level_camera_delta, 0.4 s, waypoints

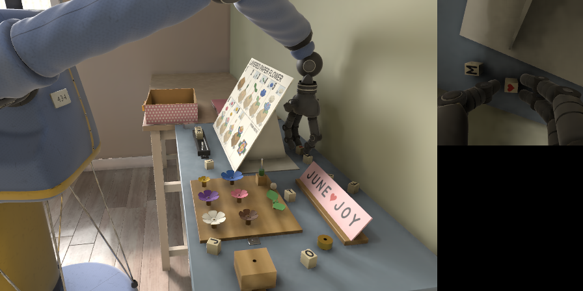R 272 404 991, 0 100 0, -47 0 88, 32, tips 0 -28 176, 15 27 178, -15 27 178. Camera 1235, 0 38 93, 100 0 0

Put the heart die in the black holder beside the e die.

R500500500500500500492t500504500i500495500m500496500
